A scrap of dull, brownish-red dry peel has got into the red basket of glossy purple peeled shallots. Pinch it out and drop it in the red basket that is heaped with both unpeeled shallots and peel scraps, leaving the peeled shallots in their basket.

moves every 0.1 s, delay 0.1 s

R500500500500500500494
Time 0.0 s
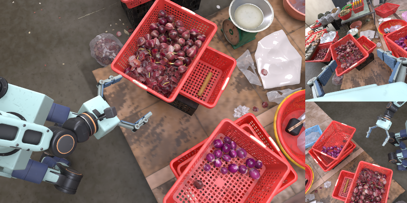C575 R482682304559557557563512423138e384575274

R505501496
R513502489500500500487
R521505481500499500500
R528506474499499500484
R533507468499499499500
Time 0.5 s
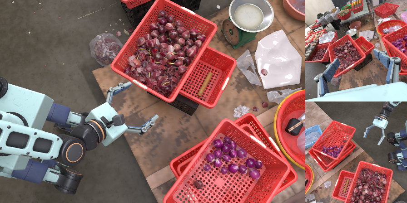C575 R488683298559558557563511424121e390576272

R536509463498499499481
R537511459498499499500
R535511459499498499481
R534513456499498499500
R533515457498498499481
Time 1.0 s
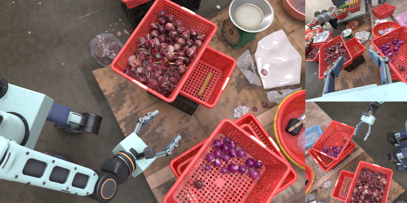C575 R509690275557559558567509426086e414586261

R531516458498499498500
R530518458498499498481
R529521457498499499500
R528523457497498500500
R525526459494498502500
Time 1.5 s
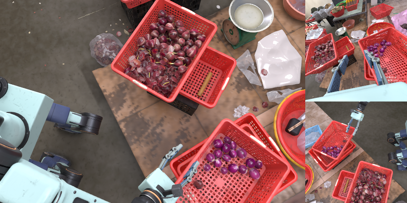C575 R525700252555560558570505429062e431602249

R524531459491499505500
R522535462489499507500
R520538466488499508500
R517543470488499509500
R514547474488499509500
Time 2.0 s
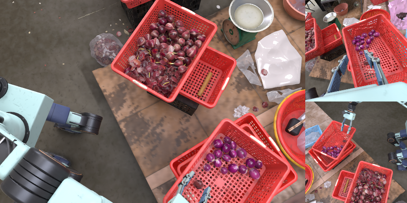C575 R536720232543577547573502431062e445622245

R510547481490499507500
R506543488492500504500
R504536493495500502500e511525503
R502528497
R501518499
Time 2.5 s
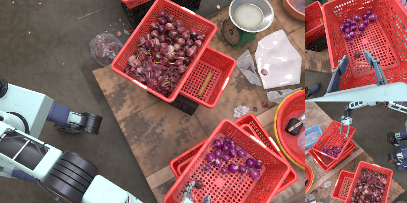C575 R539740226535585539574500432062e452637244

R500510499
R500505500
hold
hold
hold
R502508503500499500500
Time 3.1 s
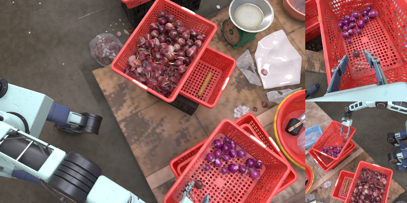C575 R539744226536585538573500432062e453641244

R504518506500497500500
R505526509500496500500
R505528509500495500500
R505526508
R504521506
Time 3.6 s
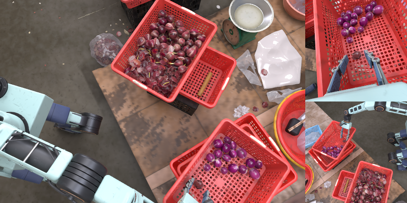C575 R541755229532586540578500437062e455653243

R503514504
R502508502
R501504501
R500501500
hold
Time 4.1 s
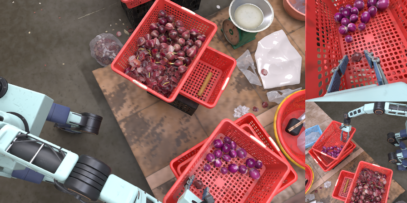C575 R543761231533585540578500437062e456657243

R500500500500500500490
R500500500500500500460
R500500500500500500460
R500500500500500500460
R500500500500500500490
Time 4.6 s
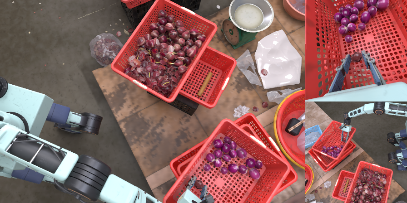C575 R543761231533585540578500437039e456657243

R500500500500500500490
R500500500500500500490
hold
hold
hold
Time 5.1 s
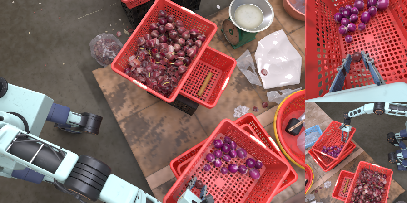C575 R543761231533585540578500437039e456656243

hold
R501493500
R503484501
R505472503
R505466505
R504456510502500499500
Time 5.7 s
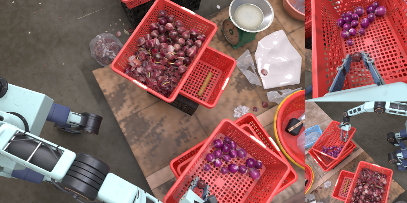C575 R544750232533585540577500437039e455649245

R503452516505501497500
R500451523507502495500e490458509
R497455529508502494500e486456509
R493461535509503493500e484456509
R489465539510503492500e481458508
